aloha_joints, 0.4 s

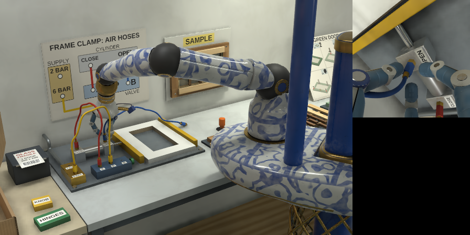R joints -50 71 -64 83 63 52 -112, 647 92 892, 24 -15 -96, 3 99 -15, 24, tips 0 -20 147, 17 10 147, -17 10 146. Torso joints 583. Base. Camera -359 1292 1587, 47 -80 -38, -87 -50 -2
[-0.865, 1.233, -1.116, 1.449, 1.102, 0.909, -1.961, 0.17, 0.000, -0.020, 0.147, 0.017, 0.010, 0.147, -0.017, 0.010, 0.146, 0.583, 0.000, 0.000, 0.000]

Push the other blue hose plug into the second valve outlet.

[-0.947, 1.195, -1.156, 1.534, 1.097, 0.928, -1.955, 0.17, 0.000, -0.020, 0.147, 0.017, 0.010, 0.147, -0.017, 0.010, 0.147, 0.583, 0.000, 0.000, 0.000]
